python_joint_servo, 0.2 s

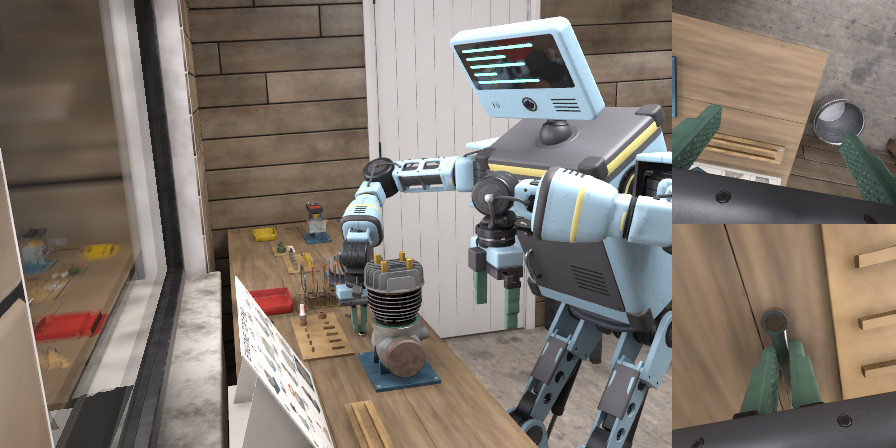R joints 115 66 -120 108 78 -60 155, 428 -382 13, 0 0 -100, 94 -34 1, 12. L joints 121 43 -83 102 95 -98 40, 507 207 264, 0 -1 -100, 34 94 -1, 110. Torso joints 402. Base. Camera 1253 959 672, -49 -84 -23, -86 51 -6
right.servo_j([1.999, 1.158, -2.095, 1.882, 1.354, -1.041, 2.710])
right.gripper.move(0.012)
left.servo_j([2.108, 0.748, -1.453, 1.781, 1.657, -1.708, 0.698])
left.gripper.move(0.110)
torso.move(0.402)
base.move(0.000, 0.000, 0.000)

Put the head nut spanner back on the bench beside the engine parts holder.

right.servo_j([1.999, 1.160, -2.095, 1.884, 1.352, -1.041, 2.711])
right.gripper.move(0.027)
